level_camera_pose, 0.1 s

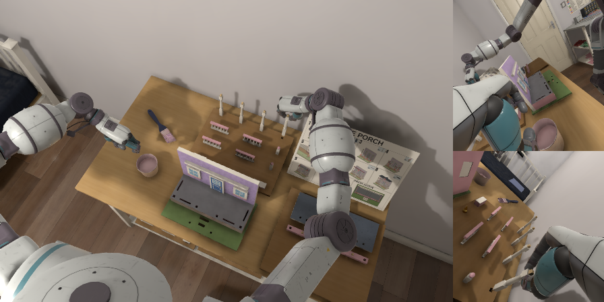R 246 1236 779, 7 98 19, -88 -3 48, 0, tips 21 44 152, 24 73 154, 9 56 78. L -381 1267 643, 24 97 -10, -90 26 36, 19, tips 24 -30 133, 26 -86 135, 9 -54 93. Base. Camera 1441, 0 89 45, 100 0 0
R562809445507598519412497548000t500500500i500500500m500500500 L405817411524597490410526536019t500500500i500500500m500500500 B500500500

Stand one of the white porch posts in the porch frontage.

R561801438503598519412494547000t502515495i503485495m500500501 L405817411524597490410526536020
